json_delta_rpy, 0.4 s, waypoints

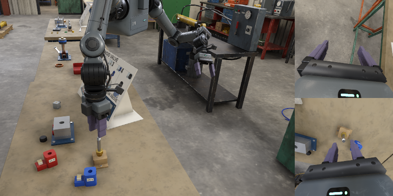R 273 -701 142, 0 0 -100, 94 -34 0, 41. L 487 79 129, 39 -57 -73, -68 -71 19, 94. Base. Camera 688 -1261 619, -34 82 -45, 91 41 5

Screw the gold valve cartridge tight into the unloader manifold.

{"right": {"position": {"x": 1.2, "y": 3.3, "z": -75.2}, "rotation": {"roll": 0.0, "pitch": 0.0, "yaw": 0.5}, "grip": 0.36}, "left": {"position": {"x": 0.0, "y": 0.1, "z": -0.1}}}
